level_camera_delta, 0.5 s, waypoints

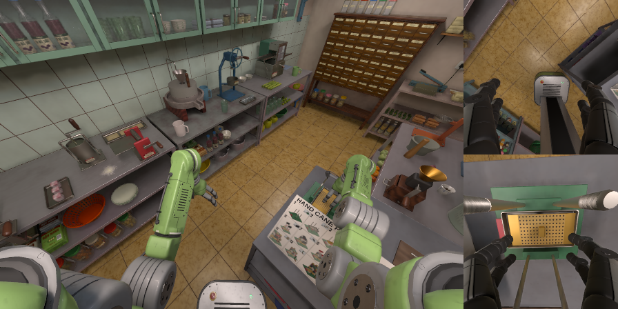R 529 742 403, 1 100 -1, 73 0 68, 89, tips 18 -52 146, 18 53 147, -18 53 146, -18 -52 147. L -145 622 322, 0 100 0, 100 0 -1, 126, tips 18 74 147, 18 -74 147, -18 -74 147, -18 74 147. Base. Camera 836, 0 72 69, 100 0 0

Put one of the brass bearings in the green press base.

R500408500500500500499t500500500i500500500m500500500r500500500 L500500500 B500500500
